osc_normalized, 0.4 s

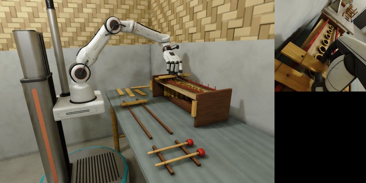R 714 -33 194, 1 3 -100, 1 -100 -3, 18, tips 24 39 155, 24 94 156, 9 64 89, -14 61 79, -31 59 72. Base. Camera 111 -1031 434, 28 91 -29, 95 -31 -4

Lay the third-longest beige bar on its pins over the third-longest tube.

[0.000, 0.002, -0.090, 0.000, 0.000, 0.000, 0.95, 0.000, 0.000, 0.000, 0.000, 0.000, 0.000, 0.000, 0.000, 0.000, 0.000, 0.000, 0.000, 0.000, 0.000, 0.000, 0.000, 0.000, 0.000]
